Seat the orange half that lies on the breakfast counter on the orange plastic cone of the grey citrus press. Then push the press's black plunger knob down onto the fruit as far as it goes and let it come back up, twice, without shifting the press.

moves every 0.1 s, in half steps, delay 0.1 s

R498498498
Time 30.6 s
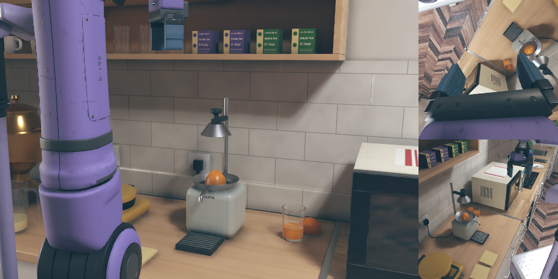C510 R473495499500600500462499593094e451459398

R504504504
R513512513
R529524530500502498500
R546538546
R559548555502502498500
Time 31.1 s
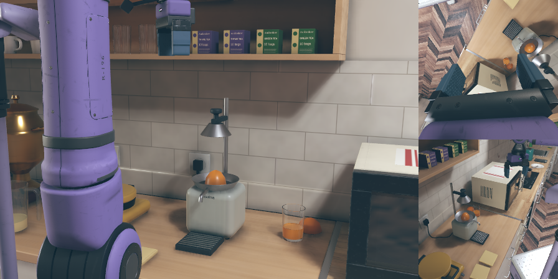C510 R478500504500600500463500593094e452458402

R565552559502502496500
R565554561502502496500
R565556563502504496500
R567556561
R565556561502502498500
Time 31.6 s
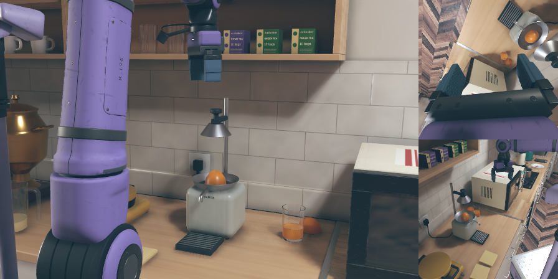C510 R499516523503600501466500594094e460460425

R563556559502502496500
R565556561502502496500
R565556561502502496500
R563556557502504496500
R563558557
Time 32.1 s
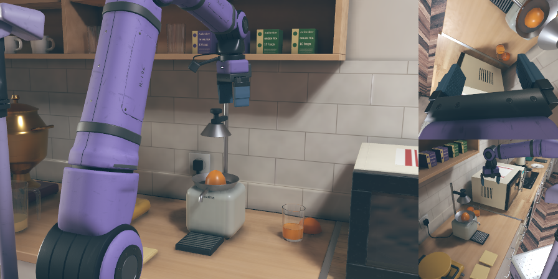C510 R517533540506600502468500595094e471467446

R563558557502502498500
R565560557502502496500
R563560557502502496500
R561562557502502496500
R563564557502504496500e536556571
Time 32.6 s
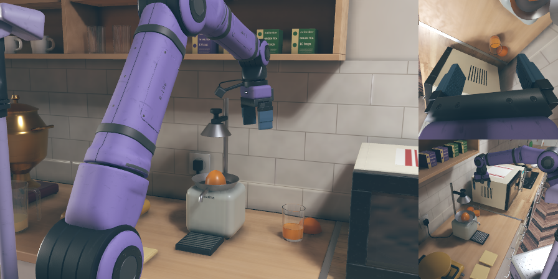C510 R535550556508600502470500595094e482479465

R563566553
R561566553502502496500
R560568551502502496500
R558572549502502496500
R554572546502502498500
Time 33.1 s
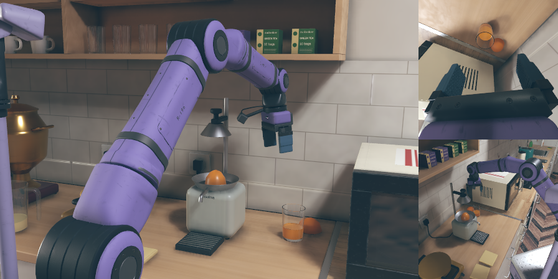C510 R553569571511599502473501596094e494498483

R554576544502504498500
R551582538502504496500
R541578529
R530566522502500498500
R521544512502502498500
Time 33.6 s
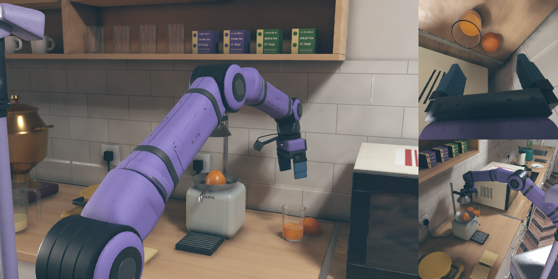C510 R566591581513599503475500597094e503519494

R510524505
hold
hold
hold
hold
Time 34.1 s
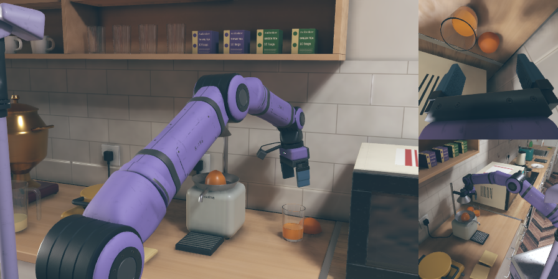C510 R567594581513599503476500597094e504521495

hold
hold
R498494496
hold
R498496496
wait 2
R506508500502500498500
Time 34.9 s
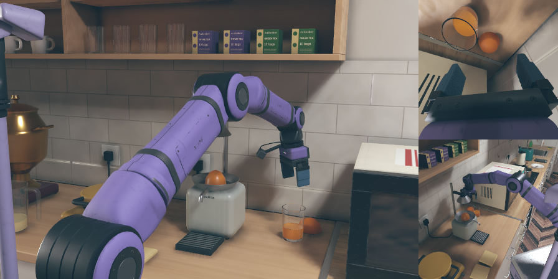C510 R567594581513599503476500597094e504521495

R514520503502500496500
R528538504501500494500
R539554507501498492500
R547566508503498490500
R547568510503500488500
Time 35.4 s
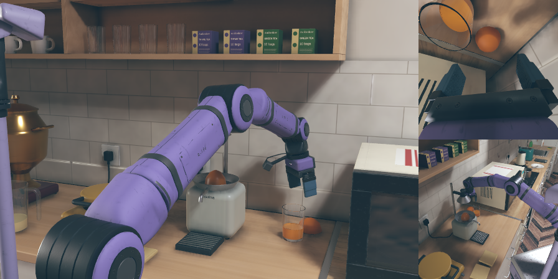C510 R576606583519598505475500597094e508531498

R543566508503500488500
R537566507503500490500
R524560504
R512558501502500496500
R504552500
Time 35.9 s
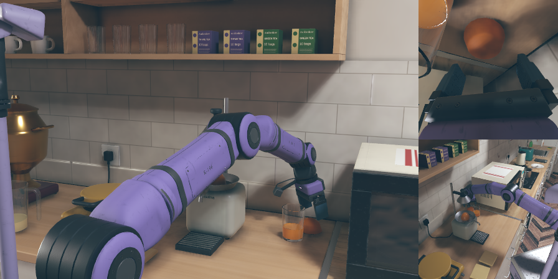C510 R585625585527596507476500597094e512546501

R500546500
R498536498
R498526498
R498516498
R500508498
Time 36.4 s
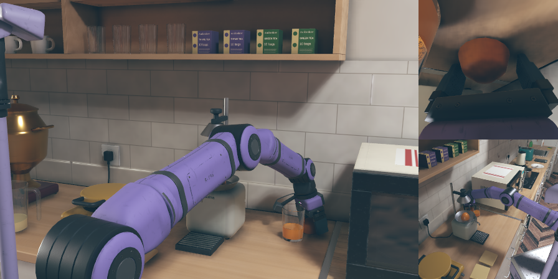C510 R585634585527596507476500597094e513551502

hold
hold
R498504498498500500497
hold
R500504496498500500497
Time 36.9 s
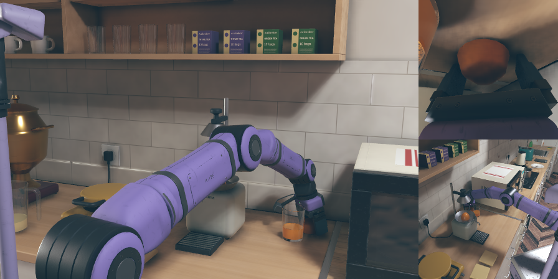C510 R585634585526596508475499597091e513552502

hold
R500504494498500498497
hold
R500504494498500498497
hold
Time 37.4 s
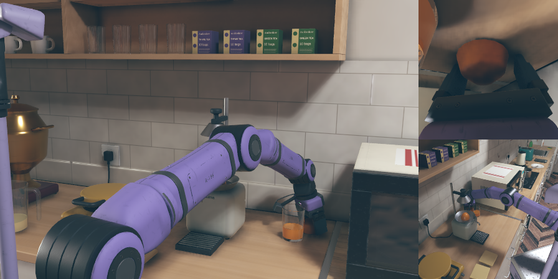C510 R585634586527596508475499597083e513551502

R500504494498500500497
hold
R500504496498500500497
R500504496
R500504496498500498497
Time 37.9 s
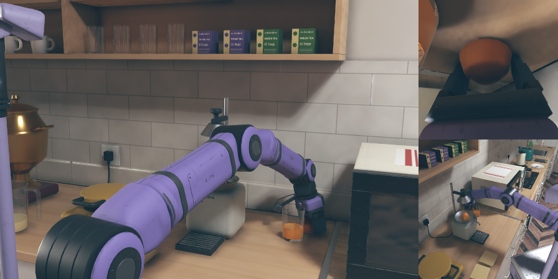C510 R585634585526596508475499597077e513551502

hold
hold
R500504494498500500497
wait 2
R500496496
R500486496
R500462496
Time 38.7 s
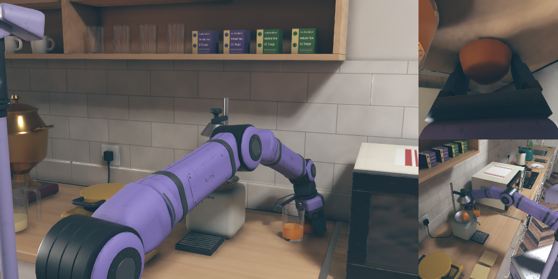C510 R585634585526596507475499597076e513551502

R498440498
R498422498
R498416496
R493406493500500498500
R489406487502498496500
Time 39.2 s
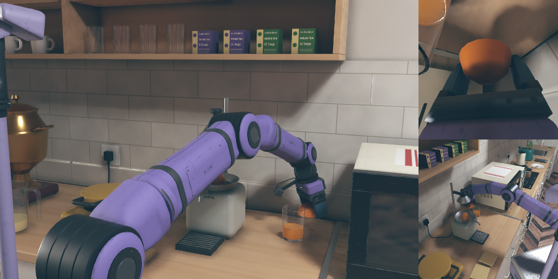C510 R585618585527596507475500597076e512542500

R478406476503496494500
R467406465503494492500
R454412456503492490500
R448424448505492490500
R437432443505492490500
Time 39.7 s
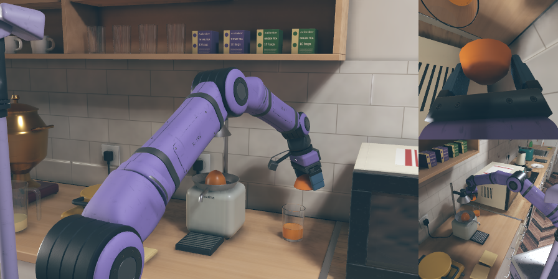C510 R576592576534593512470499595076e498509489

R431444444503492492500
R423448444505490490500
R421452444505492490500
R417458447505492490500
R414462451505492490500
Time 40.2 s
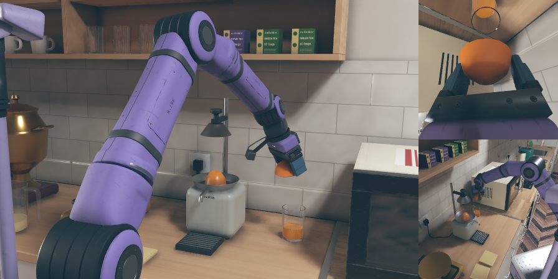C510 R556578562542589520462497592076e479485474

R412466455503492490500
R408468461503492490500
R403472470505492490500
R398474476505492490500
R398478484503492490500
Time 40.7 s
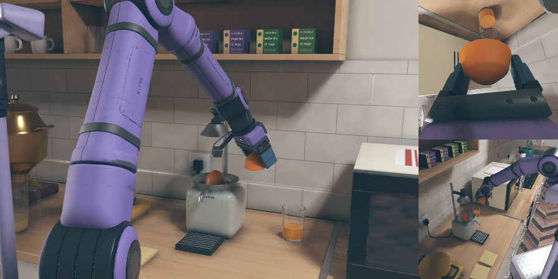C510 R531570551549583528454497589076e458473460

R397478494505492490500
R398482506505492490500
R395484517505492490500
R402488528505492490500
R401490540505492488500
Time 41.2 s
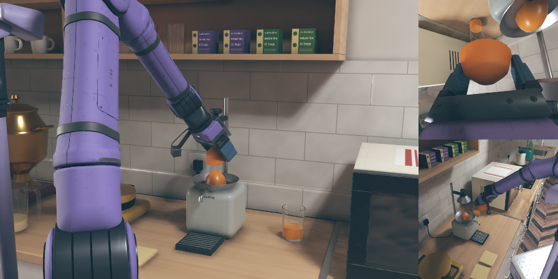C510 R503565553554576536447498585076e441470455

R410492548505492490500
R422494549503492490500
R443494539503494492500
R462496527
R485496511502498498500
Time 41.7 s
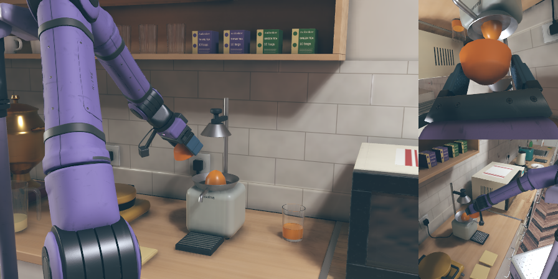C510 R483564565558570542441500581076e429474459

hold
hold
hold
R498498498
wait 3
Re514496499
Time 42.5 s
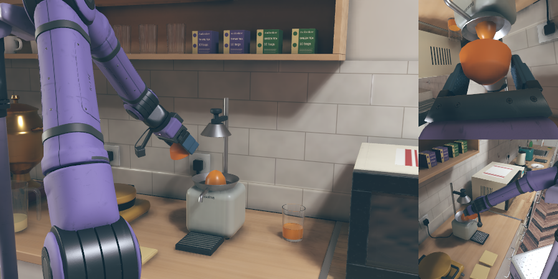C510 R482564566558569543441500581076e429475459

Re526494498
R500498498e530492498
Re528494500
Re528494498
R500498498e528494498
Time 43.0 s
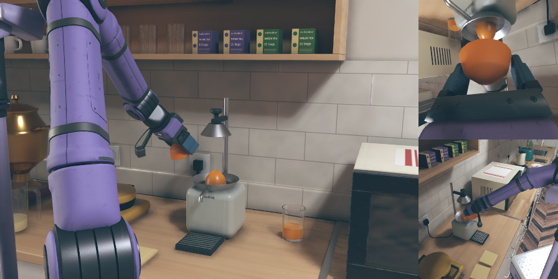C510 R482564566558569542441500581076e436473459

R504504502502500500500e514500505
R508512505504500498500e497508512
R517524511505500492500e482518528
R530536518509500487500e469528541
R536544521511500487500e474536550
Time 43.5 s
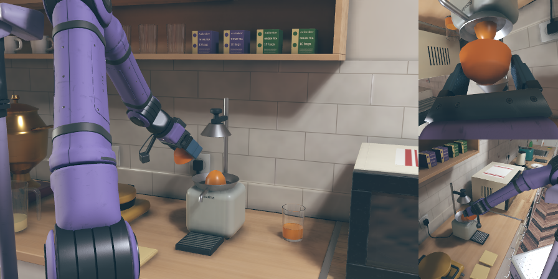C510 R485569568561565545441500581076e436475462

R538544523511500485500e490536553
R540536525509500487500e508532548
R541526529507500491500e518528543
R538518527e517524537
R534512523502500498500e513522531
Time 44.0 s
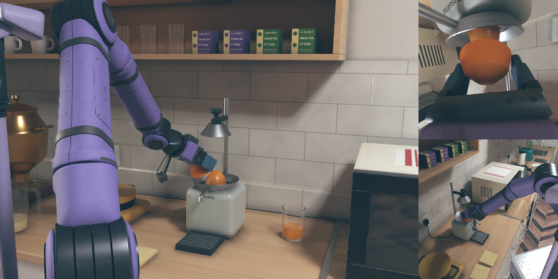C510 R498580577567555549441500581076e436485477

R532510519
R526512518500498500500
R519512514496498504500
R515512513495500508500
R513510507493500511500
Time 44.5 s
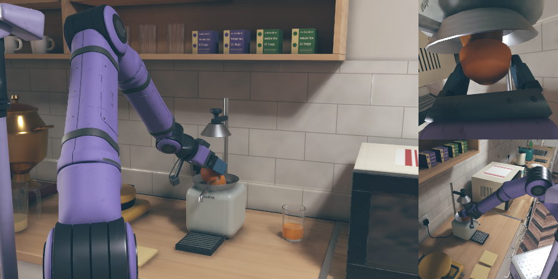C510 R505584582566558548441500581076e441489483

R510510503491500511500
R506508501493500511500
R502504500495500508500
R500500500
hold
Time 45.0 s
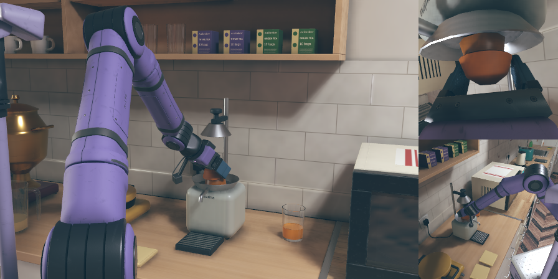C510 R507586583561566544441500581076e449489483

hold
hold
hold
R498500496498500502500
R500504496496500504500
R500506496497500506500
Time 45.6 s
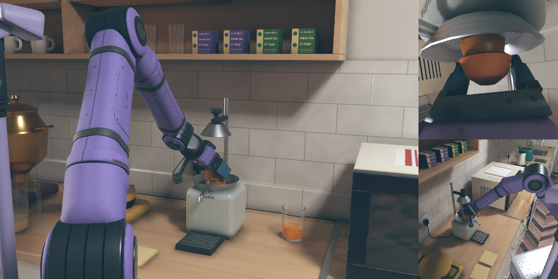C510 R506587583560567544441500581076e450489483

R500506496497500506500
hold
R500498498498500502518
hold
hold
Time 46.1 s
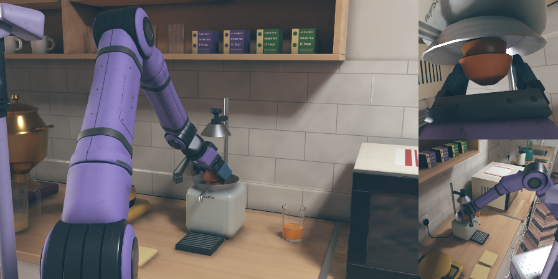C510 R507588583557571542441500581094e454489483

hold
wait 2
R491494493
R483490485
R468482477
R455476468
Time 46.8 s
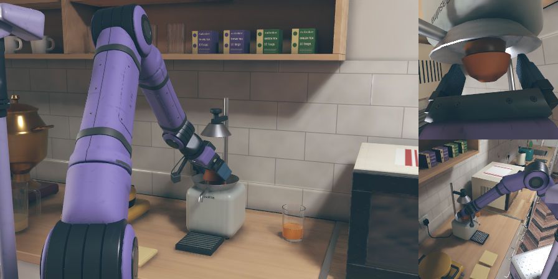C510 R504587581557571542441500581094e453488482

R445462460
R440450455
R442434457
R449422460500500500460
R457408467500500500460
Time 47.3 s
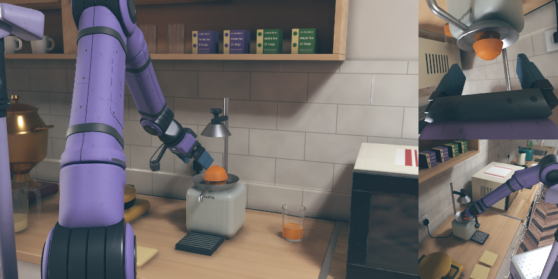C510 R488572569557570542441500580088e447475465

R466400475500502500460
R483398485500502500460
R494396497500500500460
R511396509500500500473
R526406520
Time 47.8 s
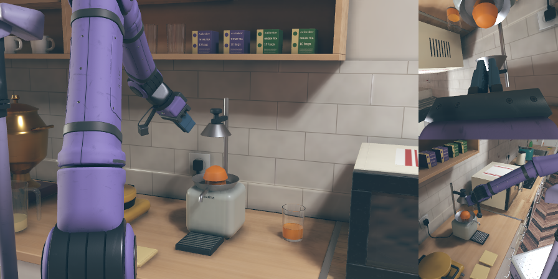C510 R485544567557570542441500581000e450468450

R547424532
R560440543500500500500
R568462551
R568482551
R551496538
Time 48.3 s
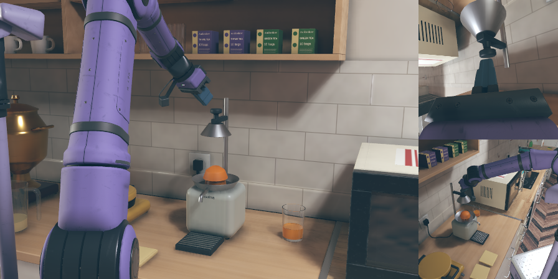C510 R501531579557571542441500581000e456471458

R534500523
R515498509
hold
hold
hold
hold
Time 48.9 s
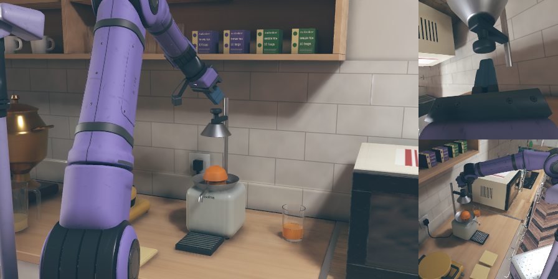C510 R506531583557571542441500581000e458473462

R498504498
R498512498
R496528498
R496544496
R498564496
R498580498
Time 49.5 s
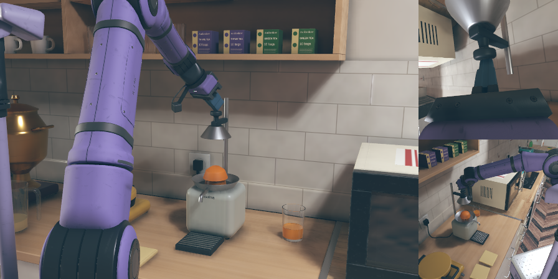C510 R506538583557570542441499581000e458474464

R498590498
R498592498
R498588496
R498582498
R500570498
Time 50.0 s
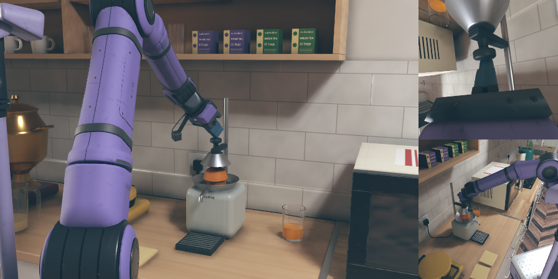C510 R506561582557570542441499581000e455479472

R500556498
R498538498
R500534496
R502534498
hold
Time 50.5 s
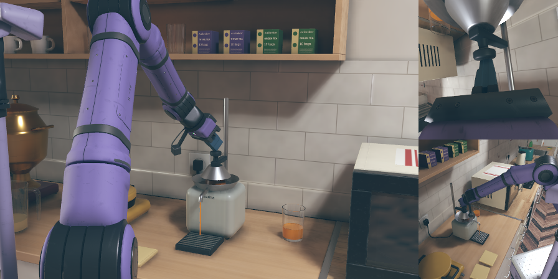C510 R506567582557570543441499581000e453481474

hold
hold
hold
R502518500
R502498500
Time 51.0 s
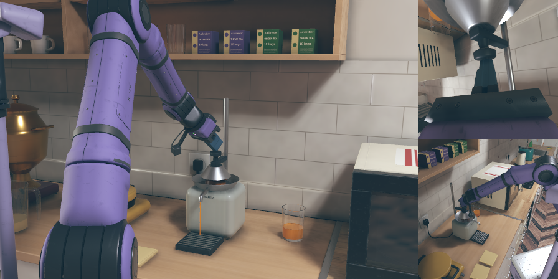C510 R506567582557570543441499581000e454481473

R502462500
R500426498
R500408498
R500400498
R500402498
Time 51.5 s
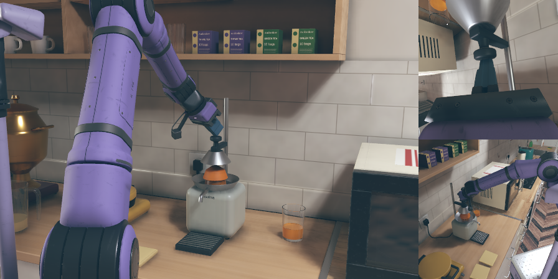C510 R506552583557570542441499581000e456477468

R498412498
R498434500
R498460500500500500500
R498496498
R500524498
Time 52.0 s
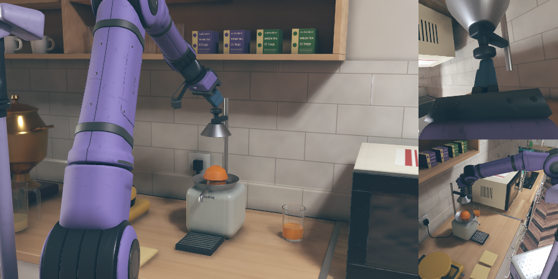C510 R506532583557571542441500581000e458473462

R500554498
R498576498
R498590498
R498596498
R498596498
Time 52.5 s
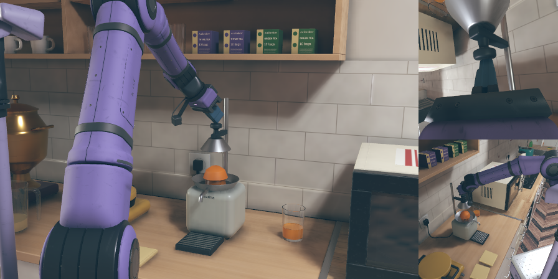C510 R506550583557570542441499581000e456477468

R498588496
R500576496
R500558498
R498540498
R498532498
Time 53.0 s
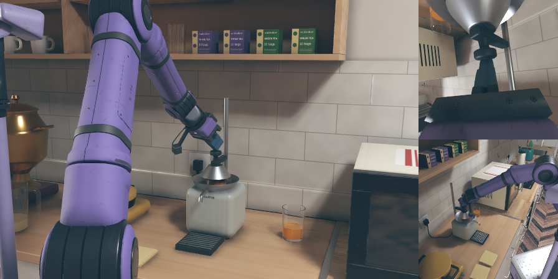C510 R506567582557570542441499581000e454481473

R502534500
hold
hold
hold
hold
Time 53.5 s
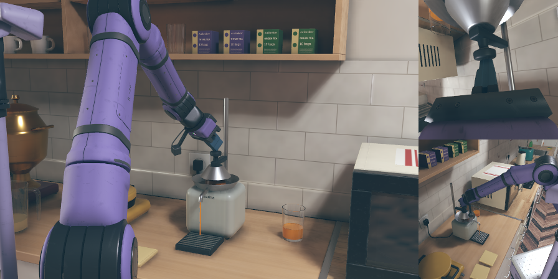C510 R506567582557570543441499581000e453481474

R502518500
R502498500
R502462500
R500426498
R500406498
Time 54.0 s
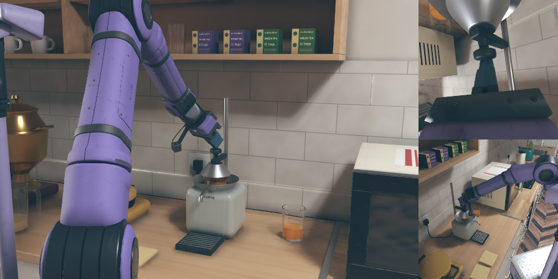C510 R506560582557571542441500581000e455478470

R500400498
R496398496
R489402491498500502540
R468422477495500506540
R445444460491500513540
